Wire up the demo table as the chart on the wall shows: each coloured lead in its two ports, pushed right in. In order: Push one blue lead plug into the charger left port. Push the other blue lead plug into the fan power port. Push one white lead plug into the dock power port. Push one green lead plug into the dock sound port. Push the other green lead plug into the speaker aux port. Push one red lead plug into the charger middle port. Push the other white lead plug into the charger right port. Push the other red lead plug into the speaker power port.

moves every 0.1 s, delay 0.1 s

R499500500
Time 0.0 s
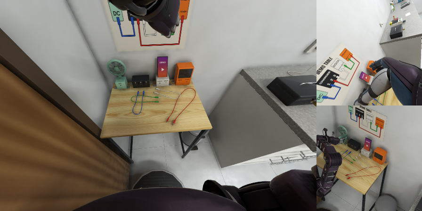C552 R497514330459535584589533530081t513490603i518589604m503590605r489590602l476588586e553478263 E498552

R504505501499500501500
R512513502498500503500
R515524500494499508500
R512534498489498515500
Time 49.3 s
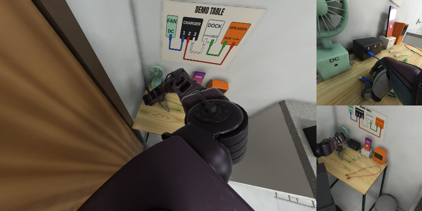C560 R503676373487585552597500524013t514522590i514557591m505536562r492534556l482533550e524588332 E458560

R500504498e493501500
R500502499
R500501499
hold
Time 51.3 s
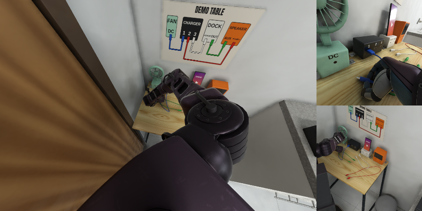C560 R504677373487585551597500524005t515523590i516543592m505536562r491534556l482533550e523588332 E458560

Rt500501500i499500500
Rt501510496i501493495m500500499r500500499l500500499
Rt502518492i503486489m500500497r500500497l501500498
Rt503523487i505481483
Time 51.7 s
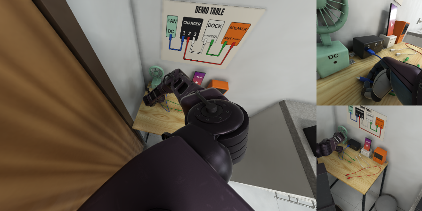C560 R504677373487585551597500524002t515525590i516542592m505537561r491534555l482533549e523588332 E458560

Rt502522487m500500497l501500498
Rt502523486i505480481m500500497r500500498l501500498
Ri505479481r500500498
Rt502523485m500500497r500500498l500500498
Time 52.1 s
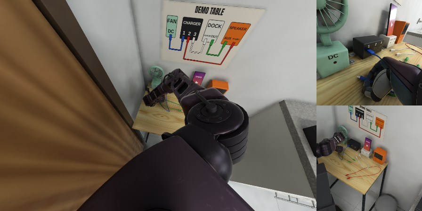C560 R504677373487585552597500524001t515527591i516543592m506537557r491534552l483533547e523588332 E458560

hold
Ri506478480m500500497r500500498l500500498
hold
hold
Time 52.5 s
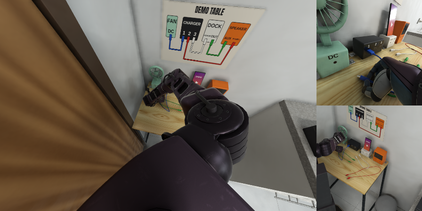C560 R504677373487585552597500524000t515527591i516543592m506537554r492534550l482533545e523588332 E458560

Rt503524484m500501499r500501498l500501499
hold
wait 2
R499490499499501501500i506478479m500500499r500501498l500501499e503489506
R499480499497501504500e508477513
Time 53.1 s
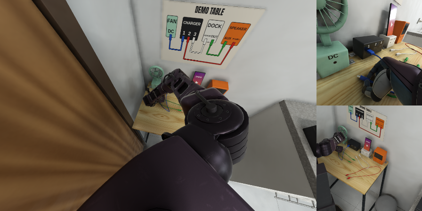C560 R503675373487585551597501523001t515527591i516543593m506538553r492535548l482534544e523586333 E458560

R498475500494503511500
R497476500490504517500
R495480500489506522500
R494485499489507525500
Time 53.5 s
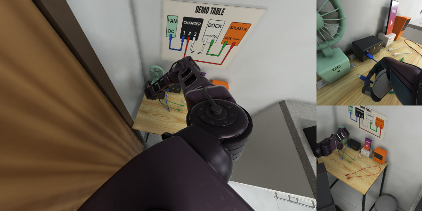C560 R502667372473586543596521518001t515527591i516543593m506538552r492536547l482535543e531577337 E458560

R493489499491508526500
R493493500493509526500
R493497499495511526500
R493499499496511525500
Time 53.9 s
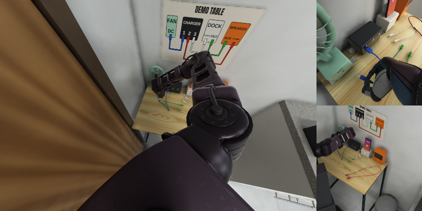C560 R498663372445573539580560499001t516527591i516543593m506538552r492536547l482535543e546571337 E458560

R495500499498507516500
hold
Rt502520488i505481483r500501499
Rt501515492i504484488m500501499l500501499
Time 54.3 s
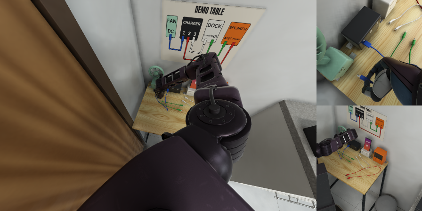C560 R496662373437566542570571493001t516527591i516543593m506538552r492536547l482535543e549571336 E458560

Rt500512494i503487490
Re505507496
Rm500500501e510513492
Re510515491
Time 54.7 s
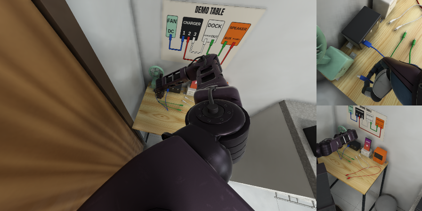C560 R496663373437566542570571493002t515526591i516542593m506539552r492537546l481536542e551574334 E458560

Re510515490
Re509515490
Re508515490
Re507516489
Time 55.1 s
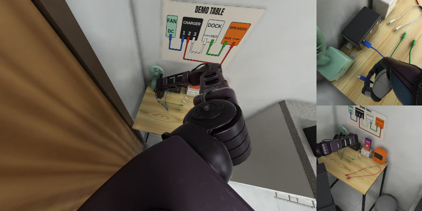C560 R496662373437566541570571493002t515526591i516542593m506538552r492537546l481536542e554579331 E458560

Re506517488
Re505517487
Re504517487
Re503519486
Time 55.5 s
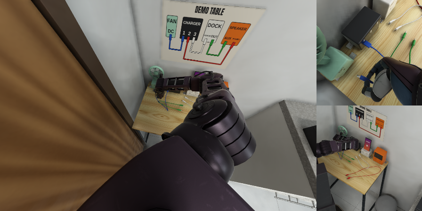C560 R496663372437566541570571493002t515526591i516542593m506538552r492537546l481536542e557586326 E458560

Re502520485
Re500521483
Rt501514493i503486489r500500501l500499501e498522482
Rt501513494i503487491e496522481
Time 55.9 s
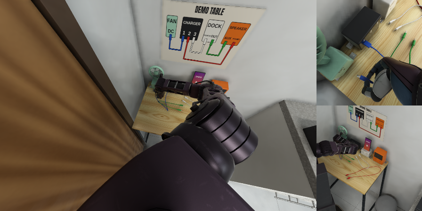C560 R496663373437566541570571493002t515526591i516542593m506538552r492537546l481536542e557594320 E458560

Rt501515493i503486489e496516486
Rt501513494i503487491
hold
Ri503487490
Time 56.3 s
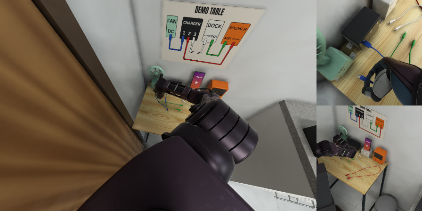C560 R496663373437566541570571493002t515526591i516542593m506538552r492537547l481535543e556601314 E458560

hold
R499498499
R499493498499497503500
R498486496496494506500
R499479494492490510500
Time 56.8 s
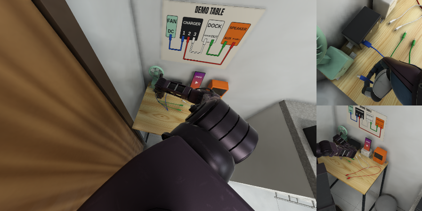C560 R496661372436565540569572494002t515526591i516542593m506538552r492537547l481535543e557600314 E458560

R498473492490486514500t501514493i503486490
R497469490488484519500t502516491i504484487
R495466489487484522500t502519490i504483486e517484501
R494466489487487525500t503521488i505481483e513492497
